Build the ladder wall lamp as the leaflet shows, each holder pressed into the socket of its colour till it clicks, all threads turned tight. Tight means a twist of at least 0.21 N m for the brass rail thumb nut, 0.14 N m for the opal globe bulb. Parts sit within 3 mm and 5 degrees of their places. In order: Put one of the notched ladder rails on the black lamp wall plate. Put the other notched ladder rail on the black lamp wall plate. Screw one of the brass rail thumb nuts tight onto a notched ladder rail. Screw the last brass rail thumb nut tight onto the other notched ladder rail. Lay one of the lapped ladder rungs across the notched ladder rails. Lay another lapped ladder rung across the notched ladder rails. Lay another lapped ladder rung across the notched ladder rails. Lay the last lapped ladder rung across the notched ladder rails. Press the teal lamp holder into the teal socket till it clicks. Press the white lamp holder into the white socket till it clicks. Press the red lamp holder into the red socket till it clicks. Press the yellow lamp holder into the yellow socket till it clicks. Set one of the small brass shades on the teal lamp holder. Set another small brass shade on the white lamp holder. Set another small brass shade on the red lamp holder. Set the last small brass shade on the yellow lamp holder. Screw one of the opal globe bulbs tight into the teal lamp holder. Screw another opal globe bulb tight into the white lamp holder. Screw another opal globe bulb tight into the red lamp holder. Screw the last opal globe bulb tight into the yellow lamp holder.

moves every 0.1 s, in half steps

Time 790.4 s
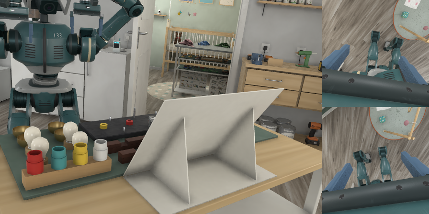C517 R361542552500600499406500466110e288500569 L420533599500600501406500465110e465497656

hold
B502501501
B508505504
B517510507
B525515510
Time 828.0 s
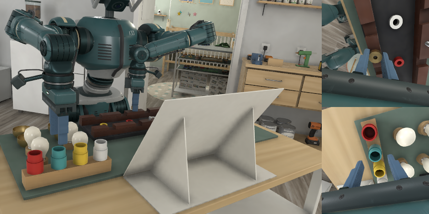C517 R446579420500600499443501582054e401520481 L484594536500600500505500400027e547516569

L500500500500614500500
L500500500500616500500
L500500500500614500500e503510500
L500500500500616500500
L500500500500616500500
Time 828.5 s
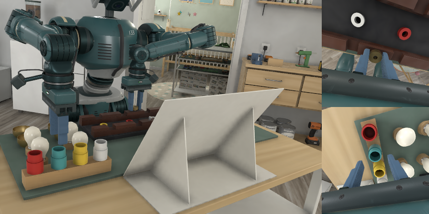C517 R446579420500600499443501582054e401519481 L484594536500600501415500448027e548519569

L500500500500614500500
L500500500500616500500e498504499
L500500500500616500500
L500500500500616500500
L500500500500614500500
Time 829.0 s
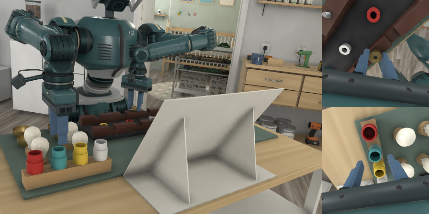C517 R446579420500600499443501582054e401520481 L484594536500600501414500551027e548522569

L500500500500606500500
L500500500500566500500
L500500500500526500500
hold
hold
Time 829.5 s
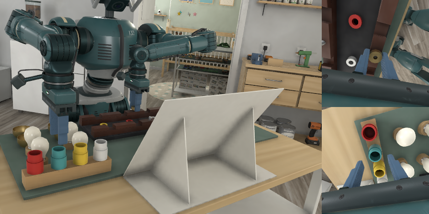C517 R446579420500600499443501582054e401520481 L484594536500600501442500581027e549524569

L500500500500498500510
hold
L500500500500500500500
hold
L500500500500492500500
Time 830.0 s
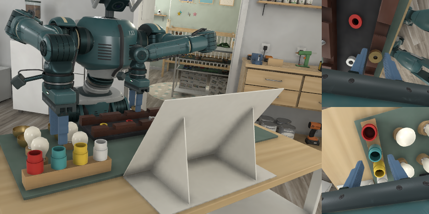C517 R446579420500600499443501582054e401520481 L484594536500600501441500581037e549524569

L500500500500452500500e496488499
L500500500500412500500
L500500500500394500500
L500500500500386500500
L500500500500386500500
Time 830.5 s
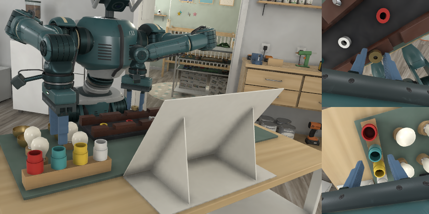C517 R446579420500600499443501582054e401520481 L484594536500600501400500507037e548522569

L500500500500386500500e497486500
L500500500500388500500
L500500500500388500500
L500500500500388500500
L500500500500388500500
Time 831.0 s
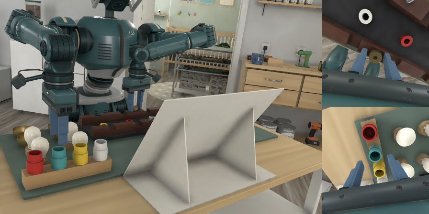C517 R446579420500600499443501582054e401520481 L484594536500600501444501417037e547519569

L500500500500386500500e494482501
L500500500500386500500
L500498500498388499500
L500500500498388499500
L500500500500388500500
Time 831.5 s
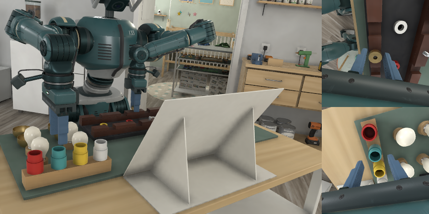C517 R446579420500600499443501582054e401520481 L484595536501600500545500411037e546515569

L500500500500386500500e493482500
L500500500500388500500
L500500500500388500500
L500500500500388500500e492480501
L500500500500388500500
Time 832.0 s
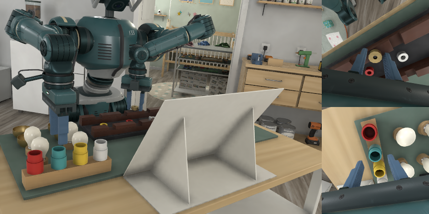C517 R446579420500600499443501582054e401519481 L484594535500600501600500496037e544510569

L500500500500388500500
L500500500500388500500
L500500500500388500500e484474501
L500500500500386500500
L500500500500388500500
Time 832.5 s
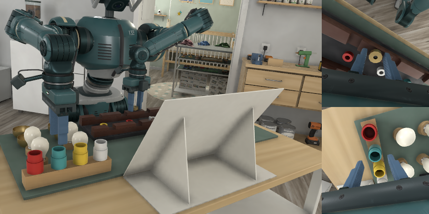C517 R445579420500600499443501582054e401520481 L484594535500600501553499585037e541504569

L500500500500394500478
L500500500501436498500
L499500502500478500500
L500498500500496500500
L500498500500508500500
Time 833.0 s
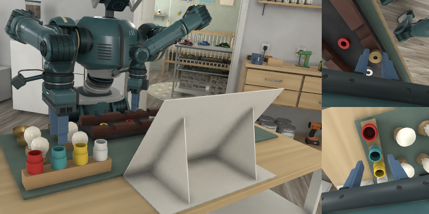C517 R446579420500600499443500582054e401520481 L484595536500600501516499599026e539501570

L500500500500548500500
L500500500500590500500
L500500500500608500500
L500500500500612500500
L500500500500614500500e510516500
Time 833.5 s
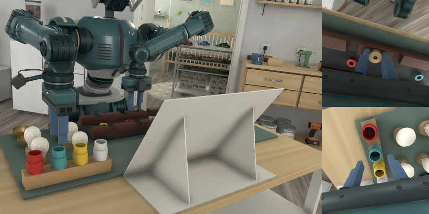C517 R446579420500600499443501582054e401520481 L484595536500600501586499551026e542506569

L500500500500612500500
L500500500500610500500
L500500500500612500500
L500500500500612500500
L500500500500614500500
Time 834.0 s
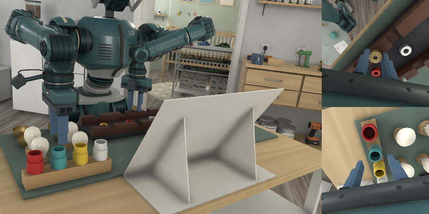C517 R446579420500600499443501582054e401520481 L484595535500600500587500451026e545512569

L500500500500614500500e507514500
L500500500500612500500
L500500500500612500500
L500500500500612500500
L500500500500612500500e504510501
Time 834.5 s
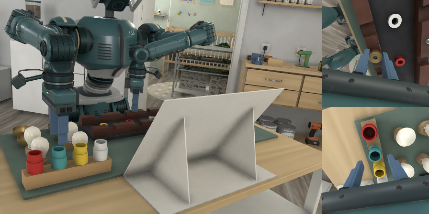C517 R446579420500600499443501582054e401519481 L483595536500600500500500400026e547516569

L500500500500614500500
L501500498500612500500
L501500498500612500500
L501500498500612500500e503508500
L501500498500612500500
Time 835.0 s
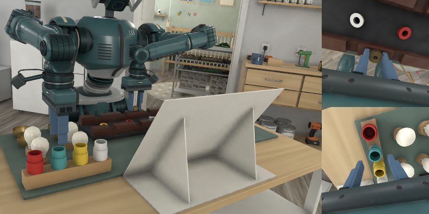C517 R446579420500600499443501582054e401519481 L484595536500600501413500451026e548520569

L501500498500614500500
L501500498500612500500
L501500498500612500500e498504499
L500500500500612500500
L500500500498612499500
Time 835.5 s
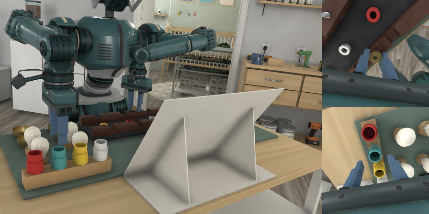C517 R445579420500600499443501582054e401520481 L484595536500600501414499551026e548522569

L500500500500606500500
L500500500500566500500
L500500500500524500500
hold
hold
L500500500500500500510
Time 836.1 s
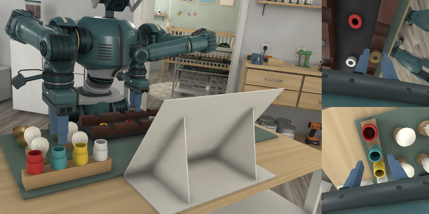C517 R446579420500600499443501582054e401520481 L484595536500600501441499581026e549524569

hold
hold
hold
L500500500500492500500
L500500500500452500500
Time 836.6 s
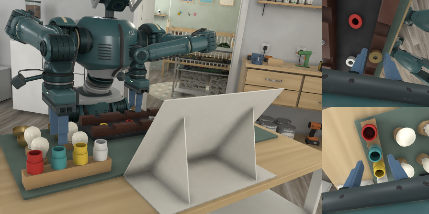C517 R446579420500600499443501582054e401520481 L484595536500600501440499580036e549524569

L500500500500412500500e497488500
L500500500500392500500
L500498500500388500500
L500500500500388500500
L500500500500388500500
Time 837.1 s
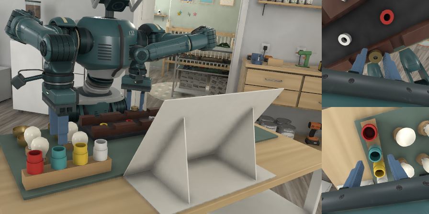C517 R446579420500600499443501582054e401520481 L484595536500600501400500497036e548521569

L500500500500386500500e497486500
L500500500500386500500
L500500500500388500500
L500500500500388500500
L500500500500386500500e493482500
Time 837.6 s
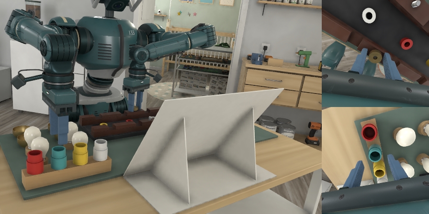C517 R446579420500600499443501582054e401520481 L484595535500600501453501412036e547519569

L500500500500386500500
L500500500500388500500
L500500500500386500500
L500500500500388500500
L500500500500388500500
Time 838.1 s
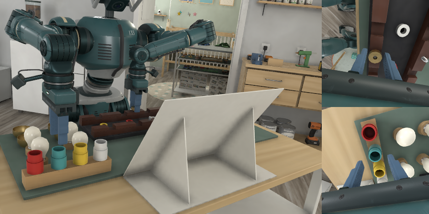C517 R446579420500600499443501582054e401520481 L484595536500600501555501416036e546515569

L500500500500388500500e490478500
L500498500498388499500
L500498500500388500500
L500500500500388500500
L500502500500386500500
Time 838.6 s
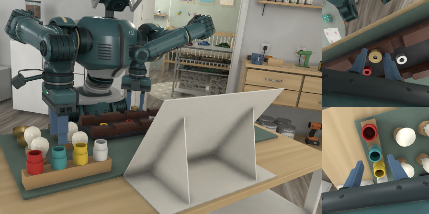C517 R446579420500600499443501582054e401520481 L484595535500600501600500506036e544510569

L500500500500386500500
L500500500500388500500e487476501
L500500500500388500500
L498500499500386500500
L500500500500394500479
